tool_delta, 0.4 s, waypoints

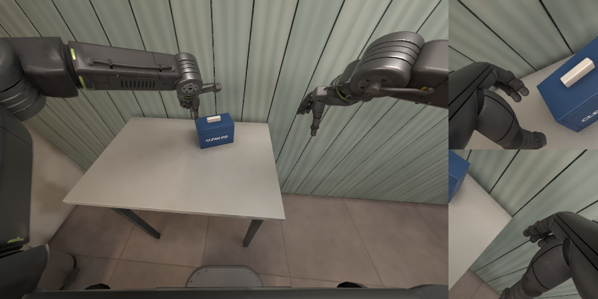R 237 263 350, 0 100 0, -1 0 100, 81, tips 13 -10 103, 18 89 104, 3 90 105, -11 90 102, -24 88 86. L -107 318 470, 0 100 2, 30 2 -95, 50, tips 12 -8 104, 19 -70 106, 5 -70 105, -9 -35 54, -18 -33 50. Base. Camera 527, 0 74 67, 100 0 0

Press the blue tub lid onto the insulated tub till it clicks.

R499501501500500500500 L493505498499499500501t500500500i500500500m500500500r500501501l500500500 B500500500
